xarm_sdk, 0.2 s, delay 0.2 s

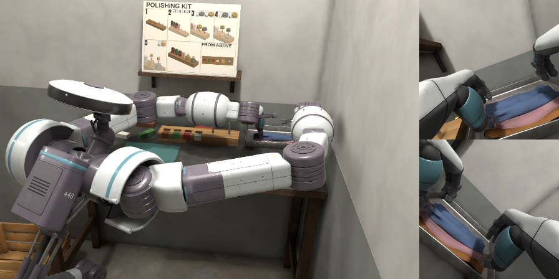R 1009 -401 883, 42 -1 -91, 81 45 38, 41, tips 22 27 154, 30 89 154, 6 89 155. L 949 -226 869, 45 -4 -89, -80 -47 -38, 41, tips 21 -27 153, 30 -89 155, 6 -89 154. Base. Camera -586 -866 1582, 78 46 -43, 52 -85 3
right.set_servo_cartesian([1008.8, -400.7, 883.5, 157.5, 11.5, 114.6])
right.set_gripper_position(291)
right.move_thumb(21.6, 27.4, 153.6)
right.move_index(30.0, 88.7, 154.4)
right.move_middle(5.6, 88.5, 154.7)
left.set_servo_cartesian([948.9, -226.1, 868.9, -156.9, -13.8, -65.5])
left.set_gripper_position(292)
left.move_thumb(21.3, -27.4, 153.4)
left.move_index(29.8, -89.0, 154.6)
left.move_middle(6.1, -88.5, 154.4)
base.move(0.0, 0.0, 0.0)

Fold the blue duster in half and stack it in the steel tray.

right.set_servo_cartesian([1005.9, -402.6, 896.3, 159.7, 11.5, 114.4])
right.move_thumb(21.5, 26.7, 152.9)
right.move_index(30.1, 88.9, 154.6)
right.move_middle(5.3, 88.0, 154.8)
left.set_servo_cartesian([945.1, -227.6, 882.4, -158.7, -13.6, -65.3])
left.set_gripper_position(296)
left.move_thumb(21.2, -26.7, 153.8)
left.move_index(29.8, -89.4, 154.5)
left.move_middle(6.1, -88.7, 154.5)
